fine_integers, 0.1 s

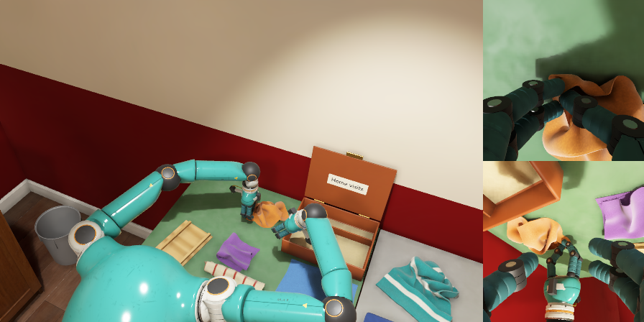R 481 -285 174, 34 46 -82, -88 46 -10, 45, tips 0 -31 145, 12 30 146, -12 31 147. L 598 -101 27, 2 0 -100, 100 0 2, 0, tips 0 6 145, 12 -7 146, -12 -7 147. Base. Camera -461 -559 1336, 68 32 -66, 43 -90 0
48082,-28458,17386,-13638,21633,2990,4476,0,-3147,14530,1151,3021,14648,-1151,3058,14668,59763,-10065,2694,22077,22124,141,0,0,556,14538,1151,-672,14584,-1151,-668,14664,0,0,0

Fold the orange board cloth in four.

48057,-28465,17410,-13636,21631,2983,4497,0,-3118,14524,1152,3014,14640,-1152,3086,14660,59875,-9359,6195,21932,21977,514,0,0,-1220,13593,1152,519,14022,-1151,739,13998,-11,-9,0
